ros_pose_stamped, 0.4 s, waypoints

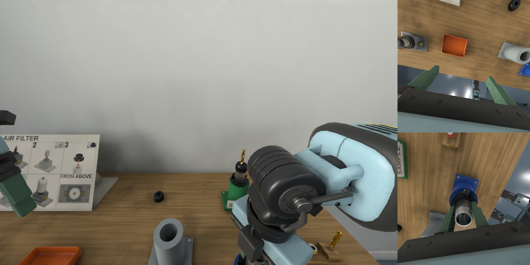R 357 -110 148, 0 0 -100, -88 -47 0, 36. L 371 351 283, -1 -1 -100, 0 -100 1, 110. Head 0 22. Camera 211 0 480, 93 0 -37, 0 -100 0
right_pose: {position: {x: 0.3568, y: -0.1103, z: 0.1482}, orientation: {x: -0.858, y: 0.513, z: -0.002, w: 0.002}}
right_gripper: {position: 0.0358}
left_pose: {position: {x: 0.3712, y: 0.3506, z: 0.2830}, orientation: {x: 1.000, y: 0.001, z: -0.004, w: 0.004}}
left_gripper: {position: 0.1100}
head: {pan: 0.000, tilt: 0.376}

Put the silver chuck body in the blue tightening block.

right_pose: {position: {x: 0.3550, y: -0.1103, z: 0.1448}, orientation: {x: -0.859, y: 0.512, z: 0.000, w: -0.002}}
right_gripper: {position: 0.0000}
left_pose: {position: {x: 0.3706, y: 0.3507, z: 0.2835}, orientation: {x: 1.000, y: 0.000, z: -0.004, w: 0.004}}
head: {pan: 0.000, tilt: 0.374}
